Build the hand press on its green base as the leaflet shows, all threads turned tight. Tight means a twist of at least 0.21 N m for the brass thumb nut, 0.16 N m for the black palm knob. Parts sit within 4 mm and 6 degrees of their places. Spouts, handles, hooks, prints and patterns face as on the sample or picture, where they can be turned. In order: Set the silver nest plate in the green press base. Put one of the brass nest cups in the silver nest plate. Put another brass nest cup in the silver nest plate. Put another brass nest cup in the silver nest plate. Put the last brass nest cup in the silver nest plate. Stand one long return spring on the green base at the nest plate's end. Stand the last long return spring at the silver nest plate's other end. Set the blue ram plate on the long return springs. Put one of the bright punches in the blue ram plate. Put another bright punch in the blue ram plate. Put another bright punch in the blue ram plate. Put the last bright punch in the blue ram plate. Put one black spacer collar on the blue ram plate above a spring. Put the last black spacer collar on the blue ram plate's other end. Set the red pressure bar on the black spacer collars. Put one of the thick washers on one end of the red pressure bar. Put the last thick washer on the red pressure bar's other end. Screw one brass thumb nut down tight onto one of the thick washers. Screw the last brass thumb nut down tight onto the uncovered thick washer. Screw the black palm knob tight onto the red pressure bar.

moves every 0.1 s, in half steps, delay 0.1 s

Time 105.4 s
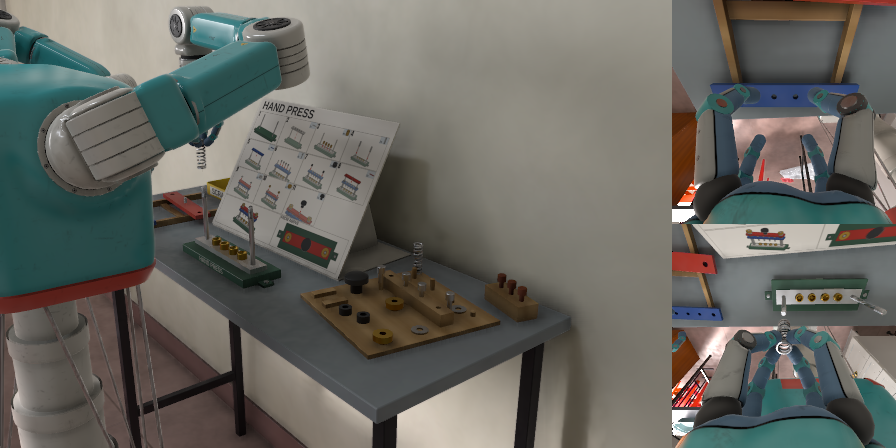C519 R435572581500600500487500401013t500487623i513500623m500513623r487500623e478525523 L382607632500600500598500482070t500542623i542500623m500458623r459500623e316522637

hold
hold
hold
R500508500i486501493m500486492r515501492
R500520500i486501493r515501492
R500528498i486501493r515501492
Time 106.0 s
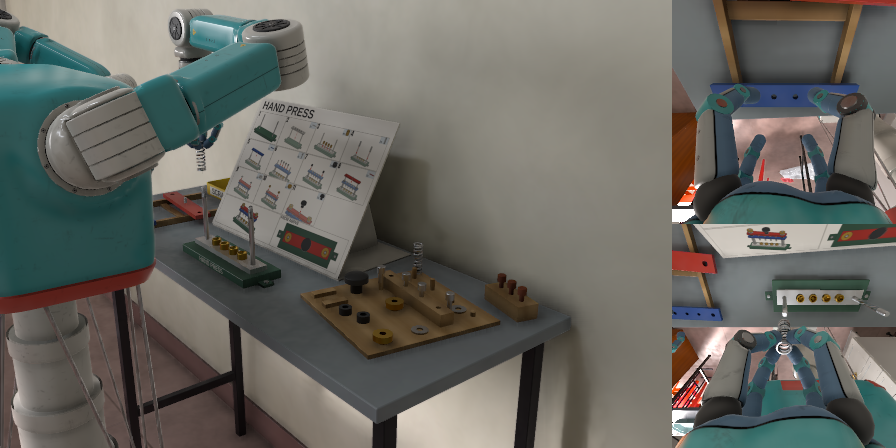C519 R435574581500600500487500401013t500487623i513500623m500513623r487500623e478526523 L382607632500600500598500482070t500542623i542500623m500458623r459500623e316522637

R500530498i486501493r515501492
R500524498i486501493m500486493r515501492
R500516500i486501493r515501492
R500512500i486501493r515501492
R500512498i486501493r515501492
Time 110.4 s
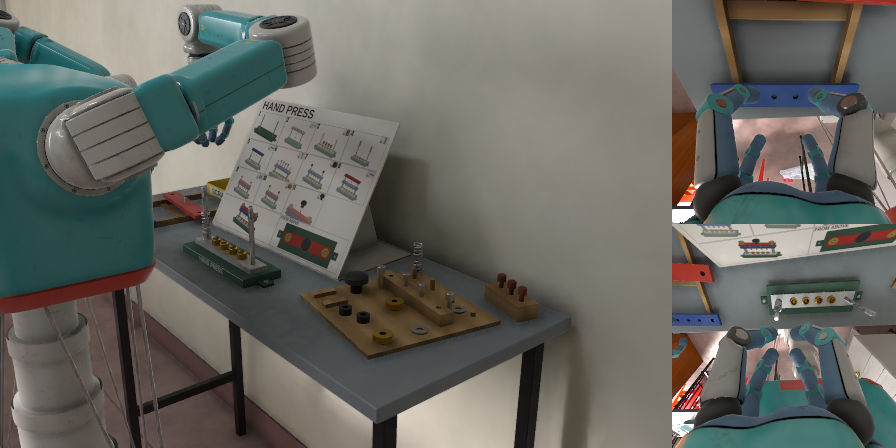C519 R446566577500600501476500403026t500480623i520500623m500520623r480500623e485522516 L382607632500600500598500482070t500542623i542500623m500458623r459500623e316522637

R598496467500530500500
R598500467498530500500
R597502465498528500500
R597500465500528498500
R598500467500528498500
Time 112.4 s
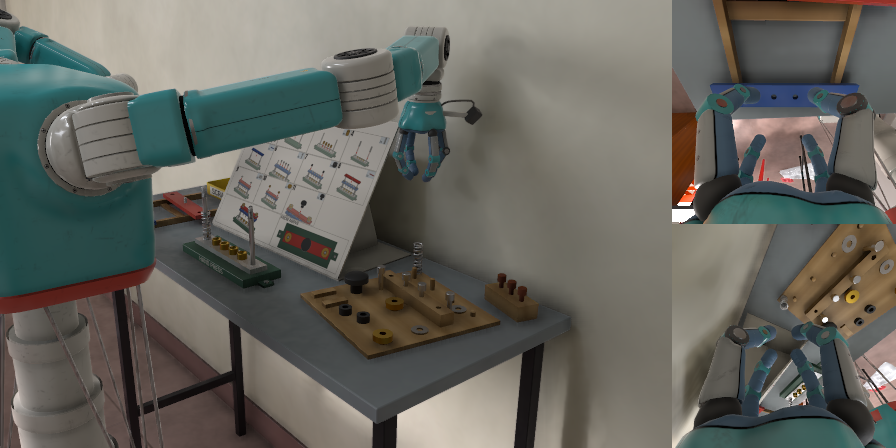C519 R538584545500600500408499462028t500479623i520500624m500520623r479500623e509535479 L382607632500600500598500482070t500542623i542500623m500458623r459500623e316522637

R496578501
R498570498
R500548498
R500528498
R498512500
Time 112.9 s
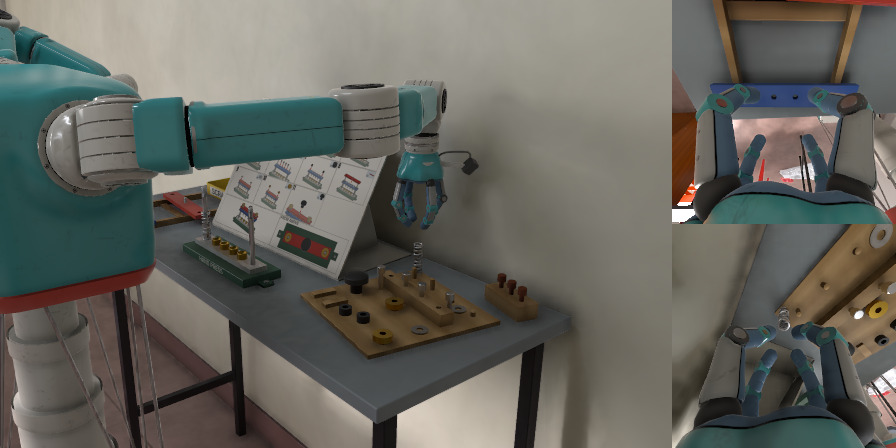C519 R538603546500600500408500461028t500479623i520500624m500520623r479500623e510544479 L382607632500600500598500482070t500542623i542500623m500458623r459500623e316522637

hold
hold
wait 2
R500502498
R500510498
R500520498
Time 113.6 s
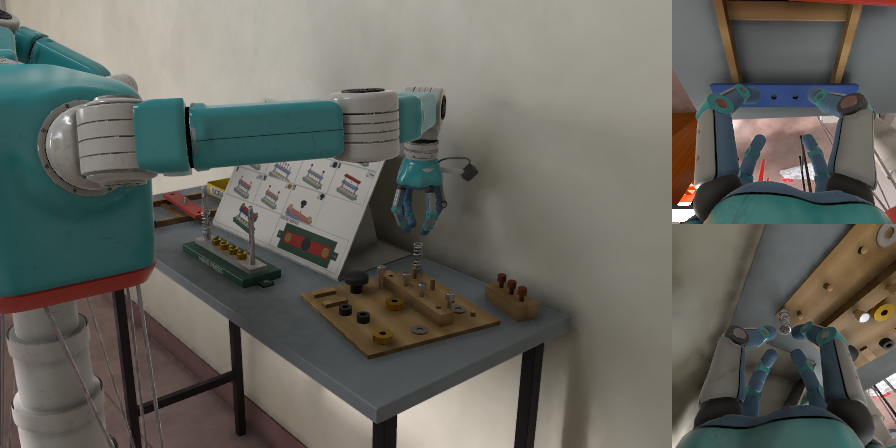C519 R538605545500600500408500461028t500479623i520500624m500520623r479500623e510545479 L382607632500600500598500482070t500542623i542500623m500458623r459500623e316522637

R500526500502502500500
R500524498
R500520498
R500514500
R500510498
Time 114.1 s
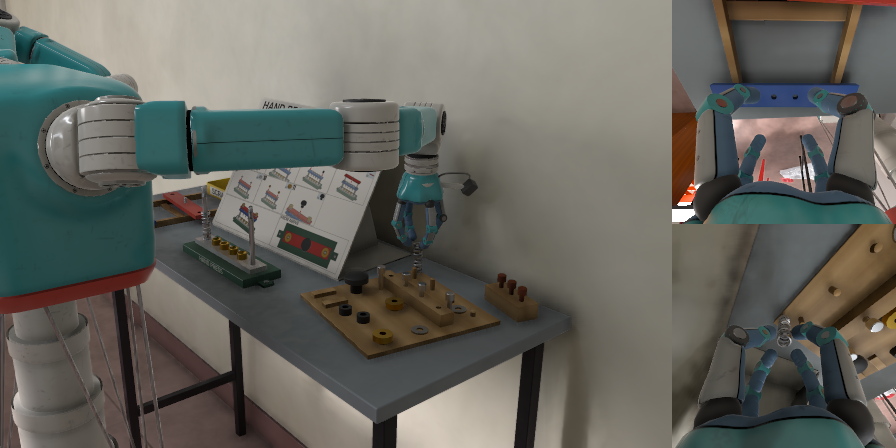C519 R538611546500600500407500462028t500479623i520500624m500520623r479500623e510548479 L382607632500600500598500482070t500542623i542500623m500458623r459500623e316522637

R500506498
hold
hold
Rt500504500i495500500m500496500r504500500
Rt500512500i489500500m500489500r512500500
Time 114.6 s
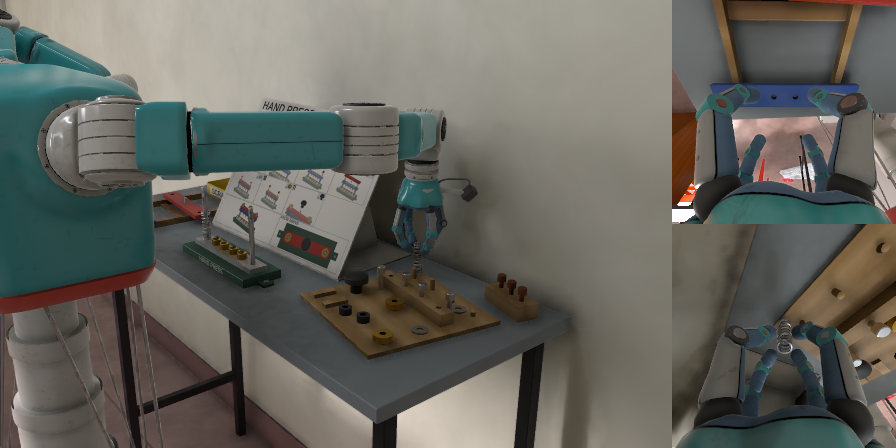C519 R538613545500600500407500462027t500480623i520500624m500520623r480500623e510549479 L382607632500600500598500482070t500542623i542500623m500458623r459500623e316522637

Rt500504499i494500498m500495498r505500498
Rt500502500i496500499m500497500r502500500
Rt500503499i496500498m500496498r503500499
Rt500507498i490500496m500491497r509500497
Rt500510496i486500494m500487494r514500494
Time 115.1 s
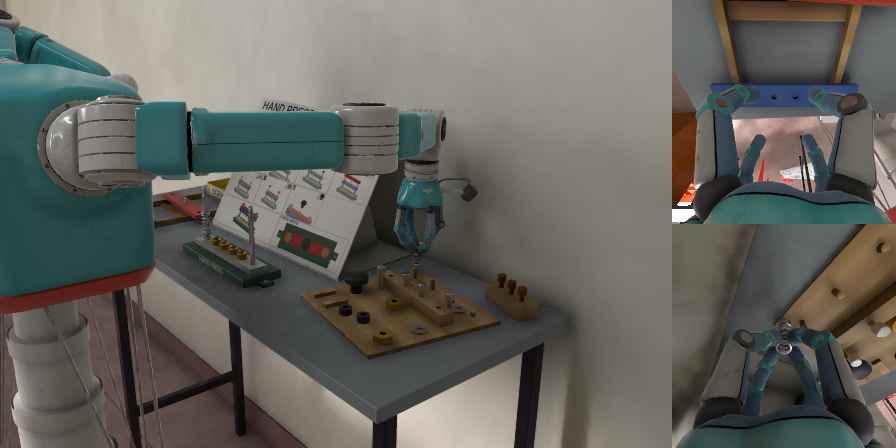C519 R538613545500600500407500462014t500487623i513500623m500515623r486500623e510549479 L382607632500600500598500482070t500542623i542500623m500458623r459500623e316522637

Rt500507497i489500495m500489495r511500495
hold
hold
R498486498m500489495
R498474498
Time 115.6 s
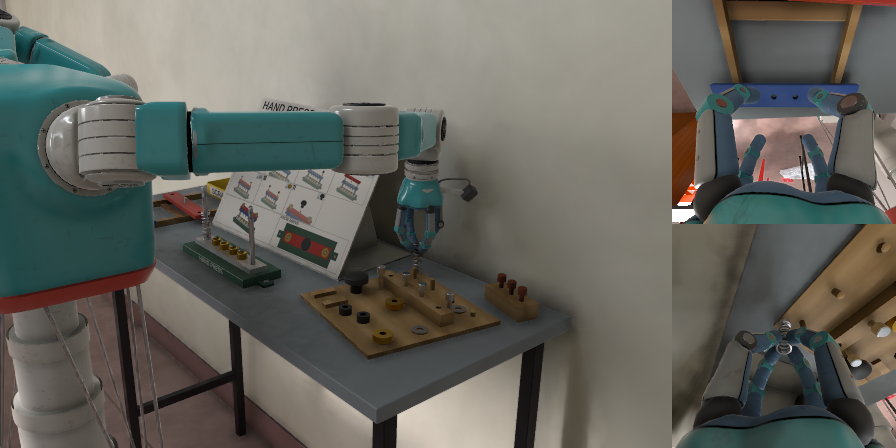C519 R538612545500600500407500462014t500487623i513500623m500514623r486500623e510548479 L382607632500600500598500482070t500542623i542500623m500458623r459500623e316522637

R498462498t500507496
R500454498i489500494m500488494r511500494
R500438500r512500494
R498422498i488500494
R496406499500498500500m500487494
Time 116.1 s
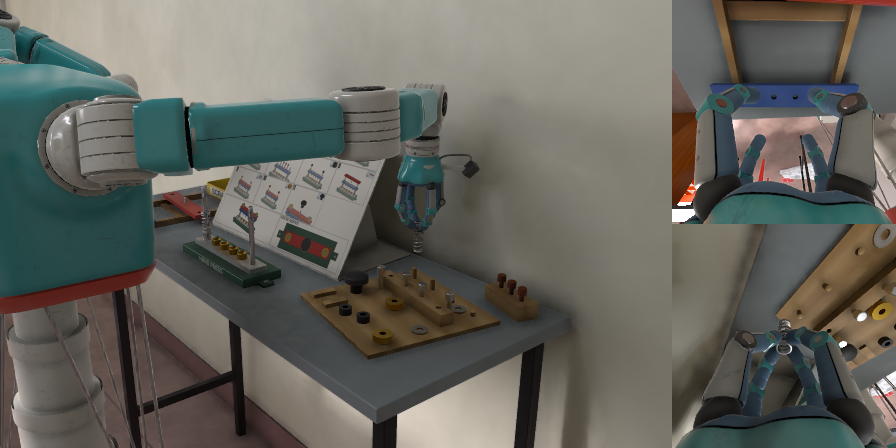C519 R538597545500600501407500462013t500487623i513500623m500514623r486500623e510541478 L382607632500600500598500482070t500542623i542500623m500458623r459500623e316522637

R489402498500496500500t500508496
R459418500500484500500i488501494r513501494
R428442497498472500500m500487493
R408462497498466500500i487501493r513501493
R400474498500462500500i487501493m500486493r513501493
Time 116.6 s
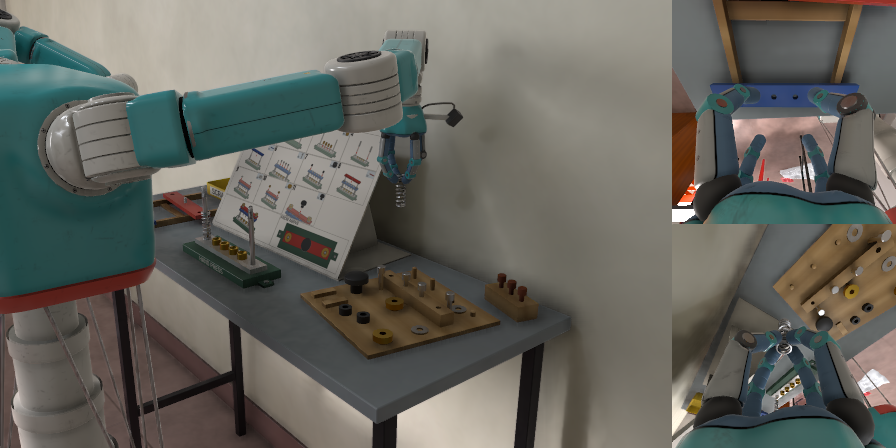C519 R522578546500600500418500442013t500487623i513500623m500514623r486500623e509531475 L382607632500600500598500482070t500542623i542500623m500458623r459500623e316522637

R398482497500460500500i487501493r514501493
R398482497500458500500t500509496i486501493r514501493
R398480497500458500500
R396480497500460500500
R396480499500460500500
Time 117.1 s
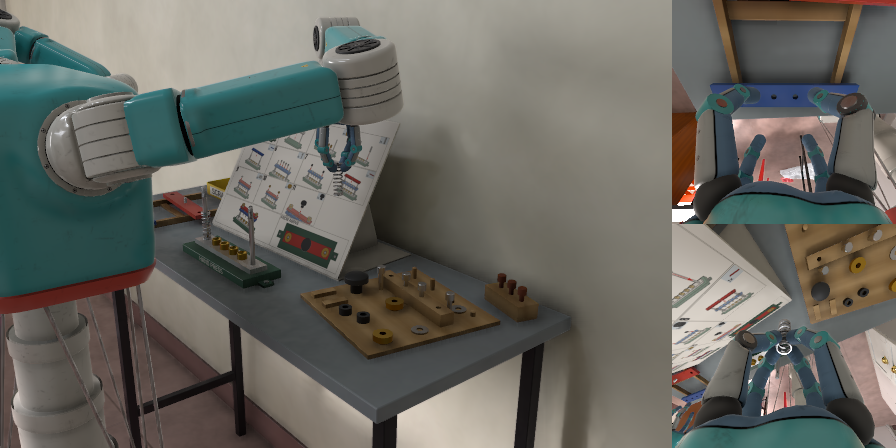C519 R493573545501600500447501415013t500487623i513500623m500514623r486500623e509528474 L382607632500600500598500482070t500542623i542500623m500458623r459500623e316522637

R398482499500460500500
R398480499498460502500
R400482498498460502500
R410490499500466500500
R428498497500472500500
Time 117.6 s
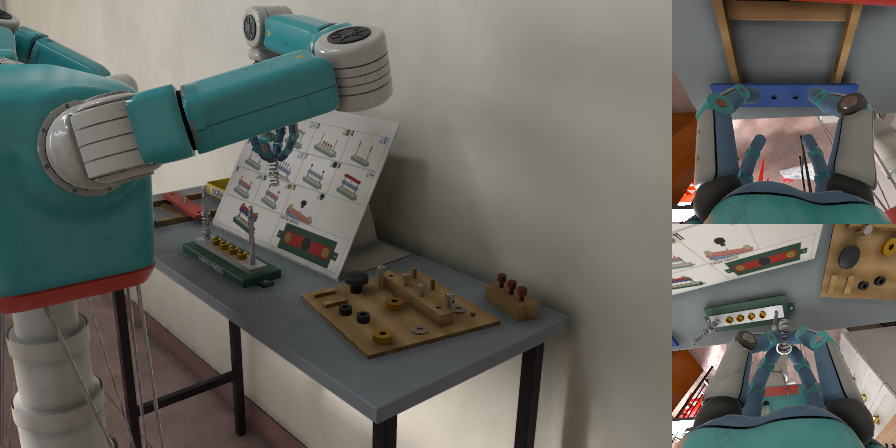C519 R469570546500600500477500403013t500487623i513500623m500514623r486500623e506525484 L382607632500600500598500482070t500542623i542500623m500458623r459500623e316522637

R453506497500482500500
R475510499500490500500
R490506500t500509495i486501493r513501493
R498500498500500502500i486501493r513501493
R500498498i486501493r513501493
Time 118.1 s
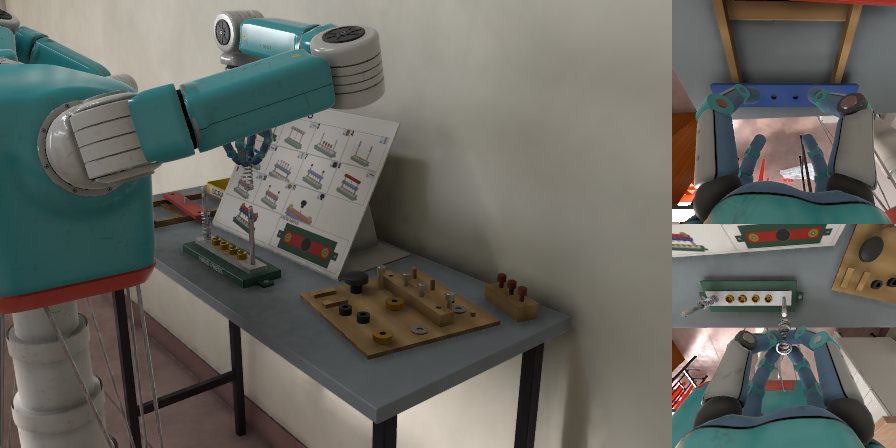C519 R462572546500600500487500401013t500488623i513500623m500514623r486500623e505526488 L382607632500600500598500482070t500542623i542500623m500458623r459500623e316522637

Ri486501493r514501493
Ri486501492r513501493
Ri486501492r513501493
Ri486502492r513502493
Ri486502493r514502493
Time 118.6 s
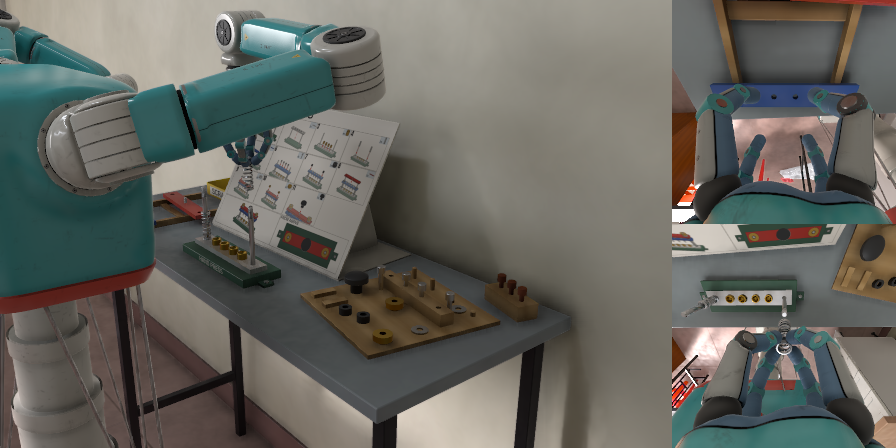C519 R462572545500600500487500401013t500488623i513500623m500514623r486500623e505526487 L382607632500600500598500482070t500542623i542500623m500458623r459500623e316522637

R500498500i487502493r514502493
R498508500i487502493r514502493
R498520500i486502493r514502493
R500528500i486502493r514502493
R500530500i486502493r514502493
R498522498i486502493r514502493
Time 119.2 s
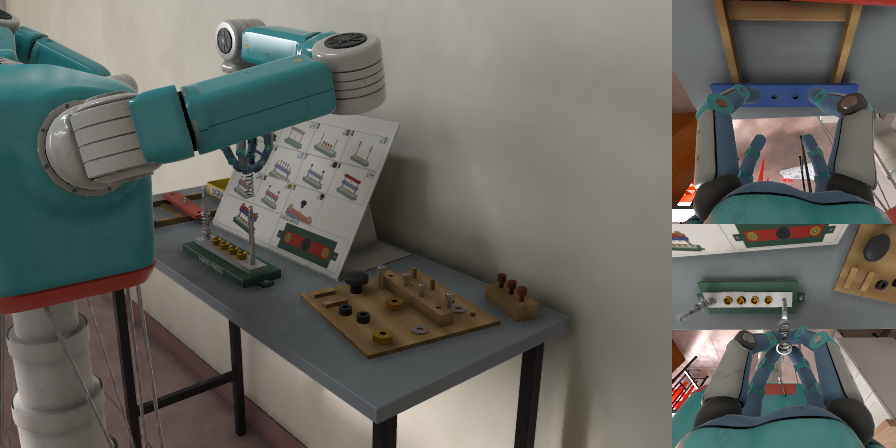C519 R462578546500600500487500401013t500488623i513500623m500514623r486500623e506530488 L382607632500600500598500482070t500542623i542500623m500458623r459500623e316522637

R500514498i486502493r514502493
R500512500i486502493r514502493
R500514500i486502493r514502493
R498524500i486502492r514502493
R498536498i486502492r513502493
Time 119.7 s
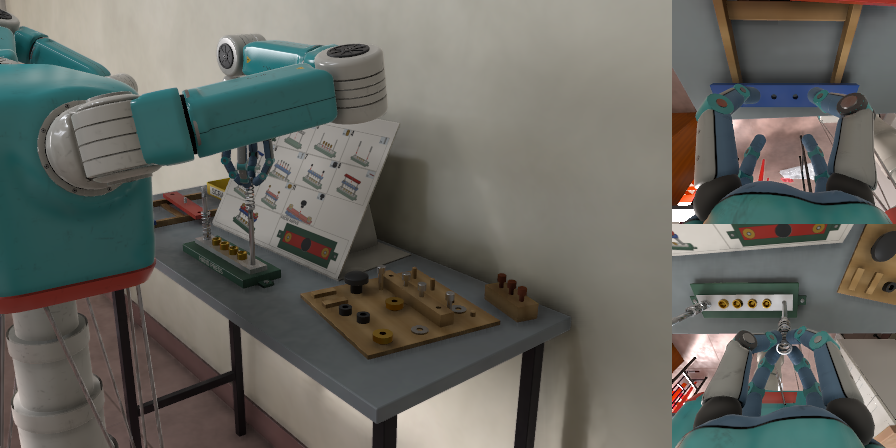C519 R462582546500600500487500401013t500488623i513500623m500514623r486500623e506533488 L382607632500600500598500482070t500542623i542500623m500458623r459500623e316522637

R500544498i486502492r513502493e502520502
R500548500i486502493r514502493
R500548500i486502493r514502493
R500548498i486502493r514502493
R500548498i486502493r514502493
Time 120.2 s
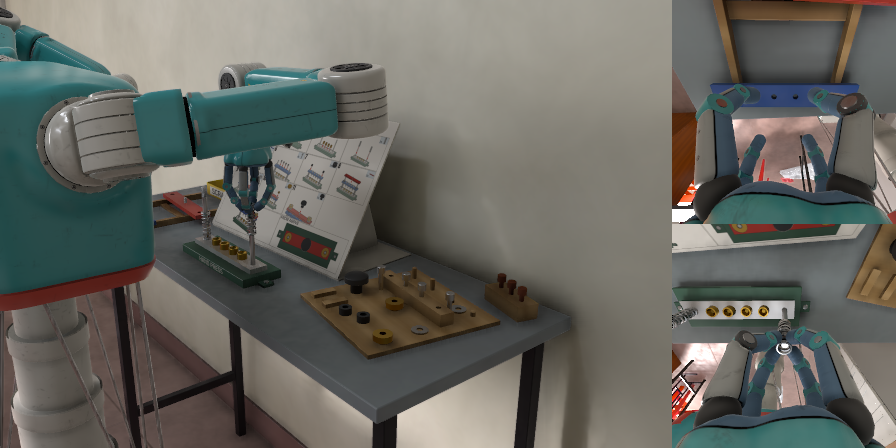C519 R462596546500600500487500401013t500488623i513500623m500514623r486500623e507540488 L382607632500600500598500482070t500542623i542500623m500458623r459500623e317521637

R500546500i486502493r514502493
R500536500i486502493r513502493
R498526500i486502492r513502493
R498518500i486502492r513502493
R500512498i486502492r513502493
